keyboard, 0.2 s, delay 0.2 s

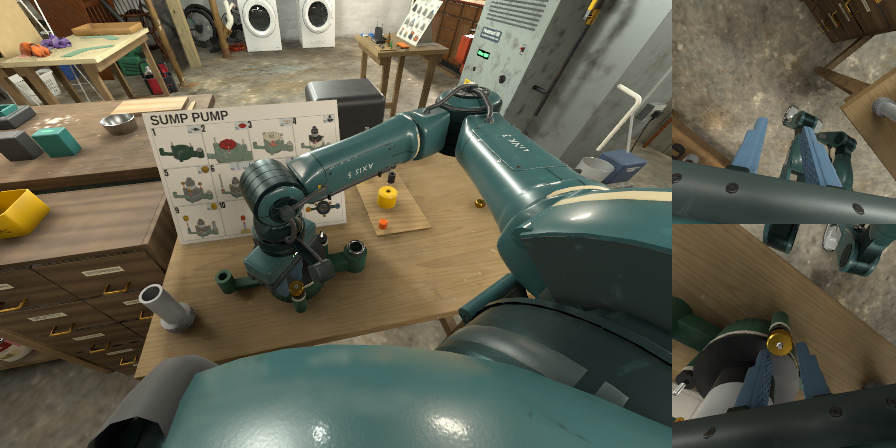R -83 393 228, -4 100 2, -51 -1 -86, 28. L -495 221 -15, 0 100 0, 67 0 74, 36. Base. Head -31 47. Camera 486, 0 73 68, 100 0 0

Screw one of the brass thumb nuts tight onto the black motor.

R> d1 x13
